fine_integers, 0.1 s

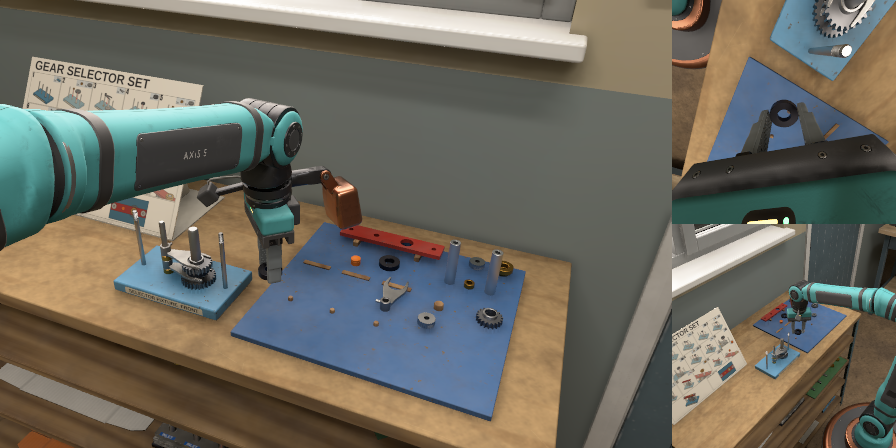R 522 -174 88, 0 0 -100, 90 44 0, 37. Base. Camera -205 -327 619, 85 6 -52, 9 -100 3
52190,-17388,8798,16554,26697,76,3715,0,0,0

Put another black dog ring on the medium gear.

53288,-13465,14696,19473,24655,74,2912,8,2,2
